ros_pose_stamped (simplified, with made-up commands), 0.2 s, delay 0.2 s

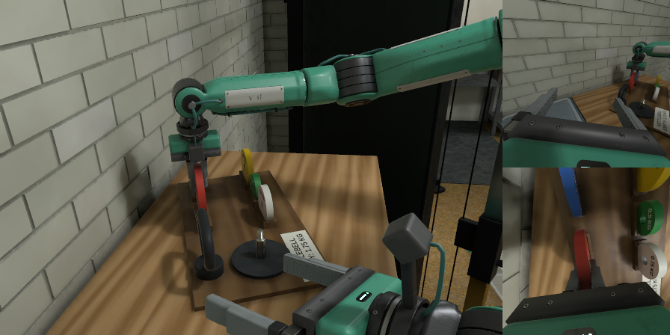R 788 -247 119, 3 -6 -100, -92 -39 0, 16. L 549 271 280, 88 -46 -11, -48 -85 -22, 110. Base. Camera 487 588 558, 18 -89 -42, -98 -18 -5
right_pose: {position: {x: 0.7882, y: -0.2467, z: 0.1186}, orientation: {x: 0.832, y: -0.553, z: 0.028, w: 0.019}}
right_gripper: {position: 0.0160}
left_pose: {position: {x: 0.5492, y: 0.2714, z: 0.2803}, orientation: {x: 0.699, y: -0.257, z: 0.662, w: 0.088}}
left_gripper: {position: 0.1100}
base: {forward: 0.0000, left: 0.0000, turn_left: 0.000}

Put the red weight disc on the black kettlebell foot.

right_pose: {position: {x: 0.7834, y: -0.2439, z: 0.1465}, orientation: {x: 0.834, y: -0.550, z: 0.036, w: 0.004}}
right_gripper: {position: 0.0003}
left_pose: {position: {x: 0.5482, y: 0.2716, z: 0.2807}, orientation: {x: 0.698, y: -0.257, z: 0.662, w: 0.088}}
base: {forward: 0.0000, left: 0.0001, turn_left: 0.000}
